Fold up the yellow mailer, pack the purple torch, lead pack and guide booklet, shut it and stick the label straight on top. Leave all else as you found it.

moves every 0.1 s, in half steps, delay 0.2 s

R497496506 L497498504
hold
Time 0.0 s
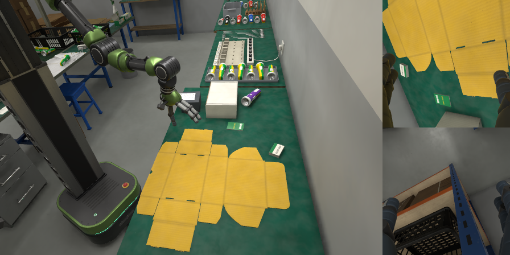C538 R336666320500600500583500444126t500425646i512574647m488574647e314571379 L475646446540588473427548549126t500575645i512426647m488426647e394583501

hold
L500498502
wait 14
R501496508500498498500t500501500i500499500m500499500 L495500505500502500500t500499500i500501500m500501500
R515498524507486493500t500509500i500491500m500491500 L484510510498518502500t500491500i500509500m500509500
R532502547516472486500t500512500i500488500m500488500 L471520520495538505500t500488500i500512500m500512500
R552506572526456477500t500511499i500489499m500489499 L453532530493560507500t500489500i500511500m500511500
R568508591531444470500t500510499i500490499m500490499 L440540538491574509500t500489500i500511500m500511500
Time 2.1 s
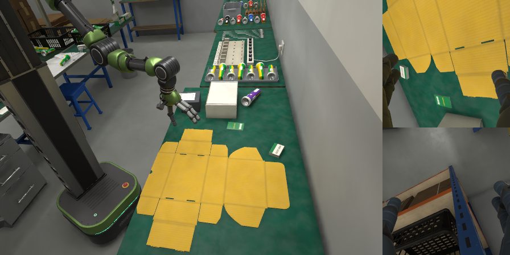C538 R337666322502600503585500447120t500431646i512568647m488568647e314572380 L474646446538588471429548552121t500570646i512432647m488432647e393584501

R576508602531436464500t500511500i500489500m500489500 L431544543489584506500t500489500i500511500m500511500
R577508608528432462500t500512500i500488500m500488500 L427544546487588506500t500489500i500511500m500511500
R577506610524428459500t500512500i500488499m500488499 L422542547486592502500t500489500i500511500m500511500
R577504612518426456500t500512495i500488494m500488494 L420542549486592500500t500489497i500511496m500511496
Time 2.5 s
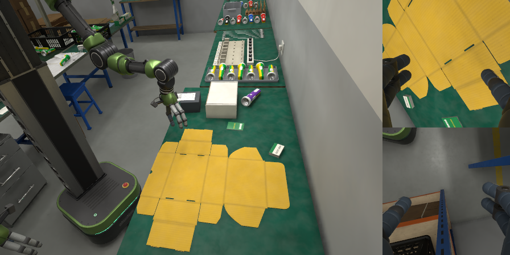C538 R348668336514597521596491475092t500445645i512554647m488554647e314579387 L464653451519587455454549574092t500555646i512446647m488446647e388590507

R573500612513426455500t500512490i500487489m500487489 L416540548486592496500t500489493i500511492m500511492
R570498613507426452500t500513485i500488486m500488486 L416538548487592494500t500488486i500513485m500513485
R569496611499426451500t500507499i500496500m500496500 L418534547489590492500t500492495i500502500m500502500
R565494610495428451500t500501497i500499497m500499497 L425532544491584491500t500489497i500507499m500507499
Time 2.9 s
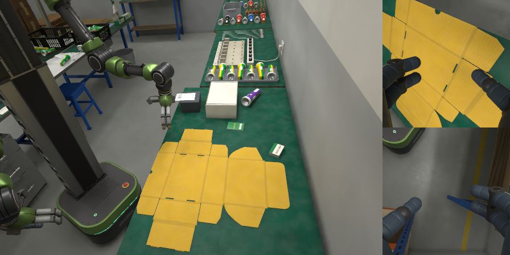C538 R361668354524589539594469513059t500461639i512537639m488537639e314588399 L451660458493583445495555583063t500541641i512461641m488461641e380596515

R561490608491432452500t500503499i500498499m500498499 L434526539493574491500t500497494i500503494m500503494
R556488603488436456500t500513493i500490494m500490494 L447522533493562493500t500494497i500507496m500507496
R548488590486446460500t500501497i500501500m500501500 L464514523495540495500t500487494i500510496m500510496
R537490576487456466500t500506497i500496498m500496498 Lt500502500i500498500m500498500
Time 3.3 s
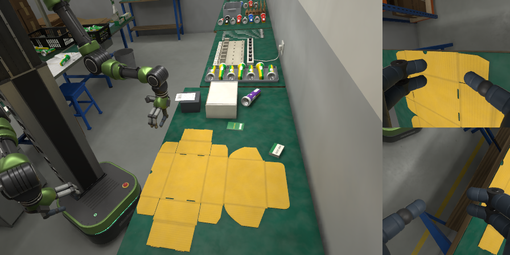C538 R372667372529583547570448548048t500467634i512532634m488532634e309597413 L439665465472581448535559573045t500531633i512469635m488469635e372601520

R523492550489472476500t500498498i500499498m500499498 Lt500495493i500505494m500505494
Rt500496498i500502497m500502497 Lt500508499i500495497m500495497
Lt500506499
L498498500
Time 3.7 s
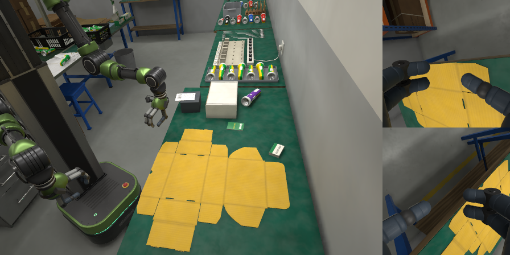C538 R378666383532581549547441566039t500472630i512528632m488528632e304602423 L435666467467581451545559567035t500526629i512473631m488473631e369602522

R500498502
hold
hold
hold
R498498502 L496498501
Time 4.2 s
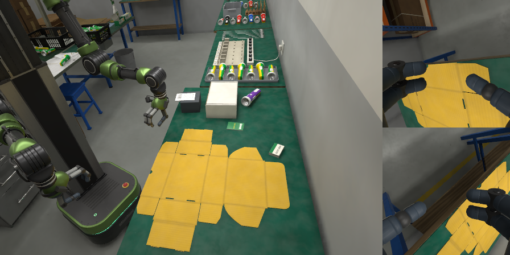C538 R379666384533581549545441567048t500467629i512532631m488532631e303602424 L435666467467581451545559567047t500533629i512469631m488469631e369602522

hold
hold
L498498502
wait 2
B502499501
B507497504
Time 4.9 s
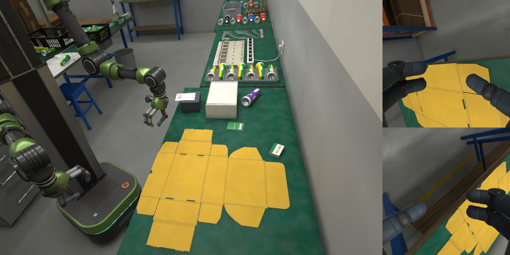C538 R379666384533581549545441567048t500467629i512532631m488532631e303603424 L435666467467581451545559567047t500533629i512469631m488469631e369602522

B514495509
B521492515
B529489519
B535486523
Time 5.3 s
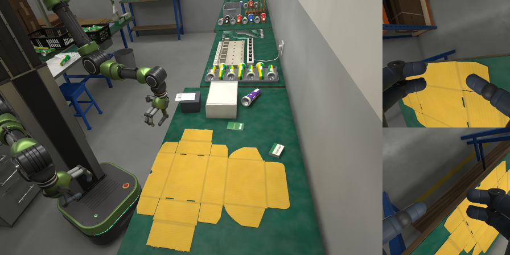C538 R382665383532581549544441568048t500467629i512532631m488532631e306602422 L437666467468581450544559568047t500533629i512469631m488469631e371602520

B541484527
L498498500 B545482530
B549481533
B552481535
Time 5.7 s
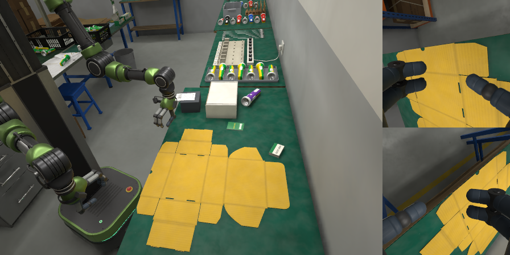C538 R399666376529581551540441570048t500467629i512532631m488532631e321602410 L449666464471581448539559571047t500533629i512469631m488469631e378602513

B555480536
B556479537
B556479537
B555480536
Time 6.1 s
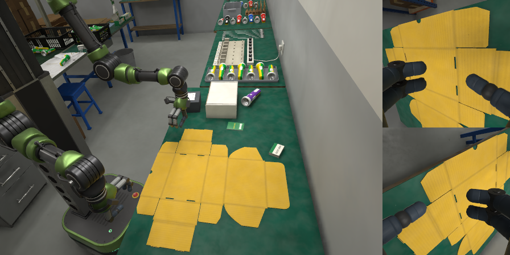C538 R426666368523581554532441574048t500467629i512532631m488532631e344602394 L466666461477581446531559574047t500533629i512469631m488469631e391602502

B553481535
B550481533
B546482531
B541484528
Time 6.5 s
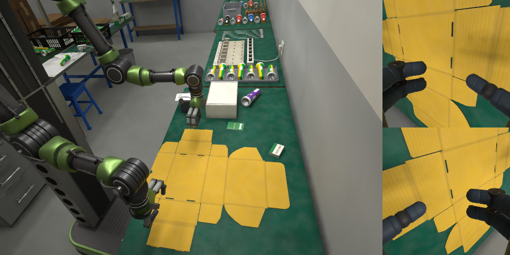C538 R456666363517581556524441577048t500467629i512532631m488532631e371603380 L485666459483581444523559577047t500533629i512469631m488469631e406602493

B536487524
B530489519
B523491515
B515493511
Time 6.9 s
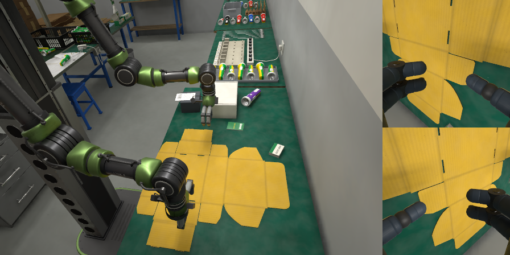C538 R479666361512581558517441579048t500467629i512532631m488532631e393603371 L500666460488581442516559579047t500533629i512469631m488469631e417603486

B508497506
hold
hold
hold
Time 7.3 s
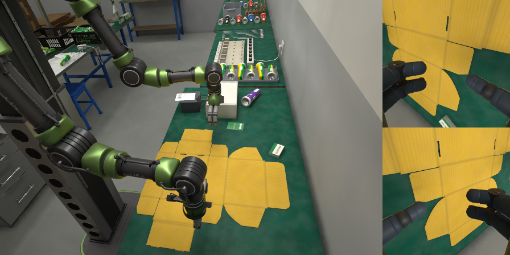C538 R488666361510581558514441580048t500467629i512532631m488532631e402603368 L506666461489581442513559580047t500533629i512469631m488469631e422603484

hold
hold
hold
hold
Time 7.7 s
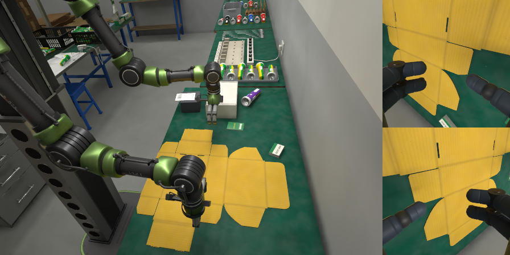C538 R488665362510581558514441580048t500467629i512532631m488532631e402603368 L505666461490581442513559579047t500533629i512469631m488469631e423602484

hold
hold
R498502502 L498502502
R500516500e504516499 L500516500e504516499
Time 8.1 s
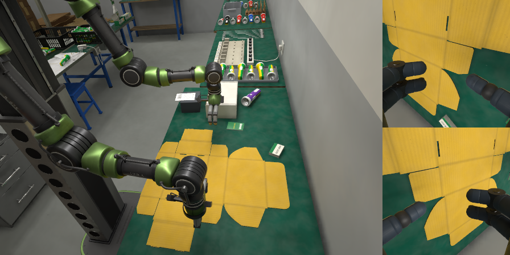C538 R488666362510581558514441580048t500467629i512532631m488532631e402603368 L506666461490581442513559579047t500533629i512469631m488469631e423602484

R500536500e504534499 L500534500e504534499
R498552500e504550499 L498552500e504550501
R498556500e502554498 L498556500e502554500
R498552500e502554498 L498552500e502554500
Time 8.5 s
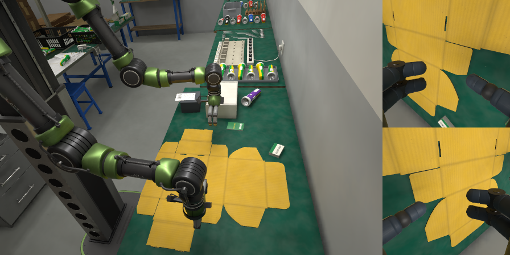C538 R488668362510581558514441580048t500467629i512532631m488532631e402605368 L506668461490581442513559579047t500533629i512469631m488469631e423604484

R498538500e502544498 L498538500e502544500
hold
hold
hold
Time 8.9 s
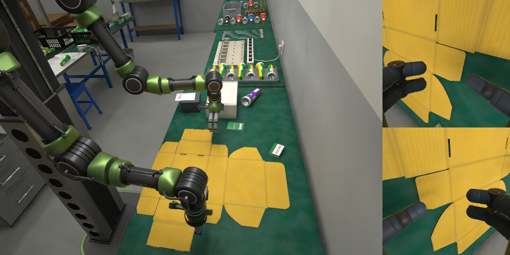C538 R488677362510581558514441580048t500467629i512532631m488532631e402613368 L506677461490581442513559579047t500533629i512469631m488469631e423613484

hold
R494514497 L497514495
R491530491500502500500 L497528492500502500500
R488542488 L495540489
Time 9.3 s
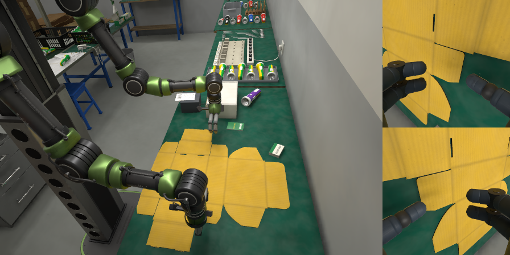C538 R488678362510581558514441580048t500467629i512532631m488532631e402615368 L506678461490581442513559579047t500533629i512469631m488469631e423615484

R486544488 L495542489500504498500
R487544492 L491544493
R486544496 L488544496
R486538500 L486538500
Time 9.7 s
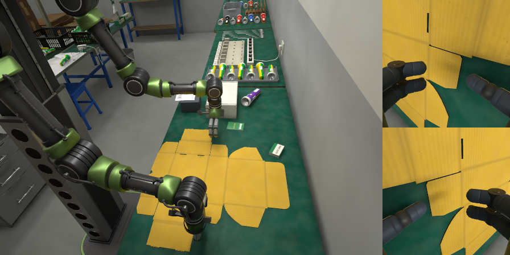C538 R486684360511581558515441579048t500467629i512532631m488532631e402615368 L505684459489581442515559579047t500533629i512469631m488469631e424614484

R484526502 L484528502
R479516505 L479516503
R473506506 L473506506
R463502507 L465500507
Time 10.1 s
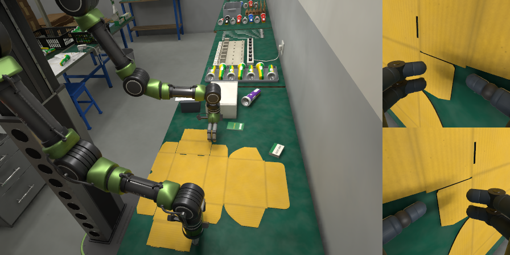C538 R484690360511581558515441579048t500467629i512532631m488532631e401615368 L503690459489581442515559579047t500533629i512469631m488469631e423615483

R456500508 L456500508
R456498508 L456500508
R460498508t500500501 L460498508
R477494505 L477494505
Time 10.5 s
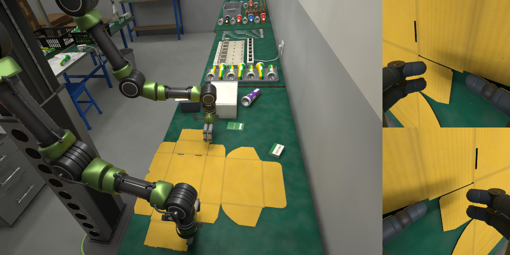C538 R479691361511581558515441580047t500467629i512532631m488532631e396617369 L498691460489581442515559579047t500532629i512469631m488469631e418616484

R494486501 L494486501t500501501
R504472501 L504470499
R506458499 L506458499
R504464501 L504464499
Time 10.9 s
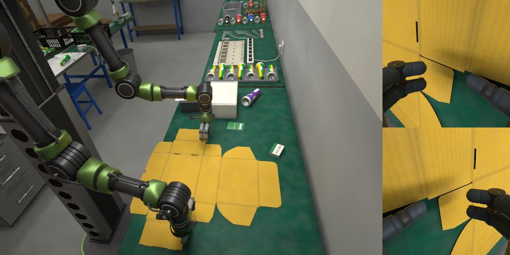C538 R476690361511581558515441579047t500467630i512532631m488532631e392618370 L495690461489581442515559579047t500533630i512469631m488469631e413617484

L500478500
hold
hold
R500498500
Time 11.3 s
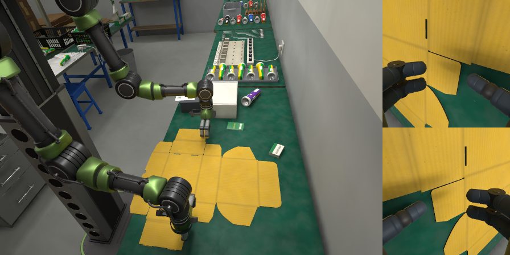C538 R476685361511581558515441579047t500467630i512532631m488532631e392618370 L495685460489581442515559579048t500533630i512469631m488469631e413617484

hold
hold
R499498518499518504500 L513502492496498501500
R502500539499538508500 L529506484492498501500
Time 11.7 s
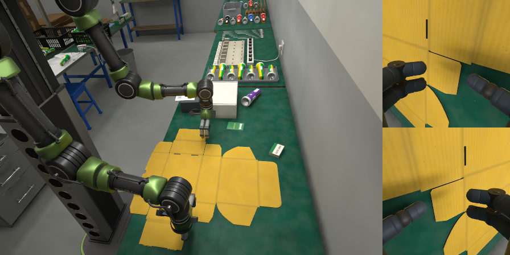C538 R477685361511581558515441579047t500467630i512532631m488532631e392618370 L495685460489581442515559579048t500533630i512469631m488469631e413617484

R503502563500560512500 L537512481490498503500
R507502578500574514500 L535516483490498503500
R506500586498584514500 L522512489
R503500589496588514500 L511506494
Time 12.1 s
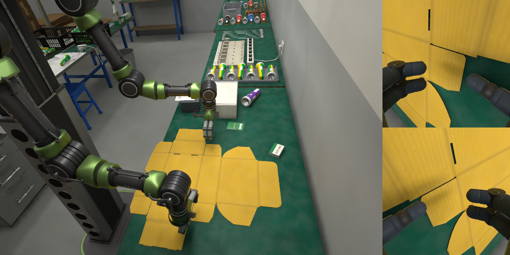C538 R478685368519582554535442574047t500467630i512532631m488532631e390618372 L500686458489578439514562577048t500533630i512469631m488469631e418616484

R501498591494592513500
R499498593492592511500
R497498592491592509500
R495498590489592506500
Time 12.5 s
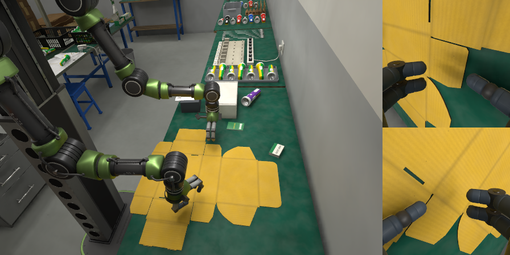C538 R479685382536585538570448549047t500467630i512532631m488532631e386619376 L502687457488577437513564576048t500533630i512469631m488469631e422615484

R492502584489588505500
R491504577490584501500
R489508563490574497500
R489512547493562495500
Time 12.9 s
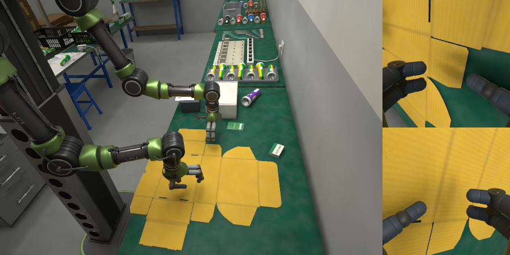C538 R479685396546588511587453512047t500467630i512532631m488532631e383619379 L502687457489577437513564576048t500533630i512469631m488469631e422615484

R490520529495540495500
R494528513
R497532504500508498500
R498532500
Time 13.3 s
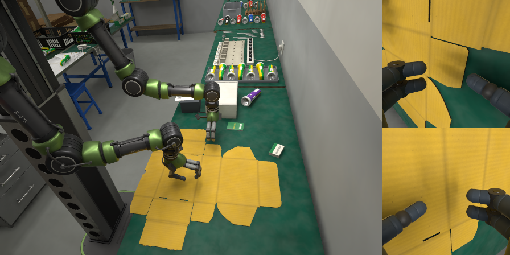C538 R477688403549587492586451486047t500467630i512532631m488532631e383619380 L502687457489577437513564576048t500533630i512469631m488469631e422615484

R498522500
Rt500499500
hold
R500506498t500496502
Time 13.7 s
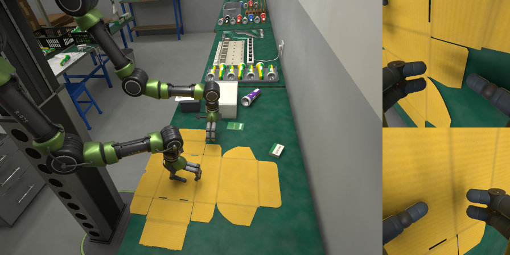C538 R477692404549587491585451484045t500470628i512532631m488532631e384619381 L502687457489577437513564576048t500533630i512469631m488469631e422615484

Rt500495502
Rt500494503
Rt500493503
hold
Rt500492503
Rt500492504 L500500498
Rt500492504
Rt500491504
Rt500491504
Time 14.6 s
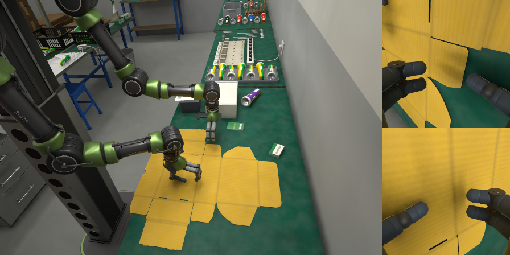C538 R477692404548587491586451484045t500470628i512532631m488532631e384619381 L502687457489577437513564576048t500533630i512469631m488469631e422615484

hold
Rt500490504
L496504497
Rt500490504 L495512493500502500500
L494518487
Rt500489504 L494516483
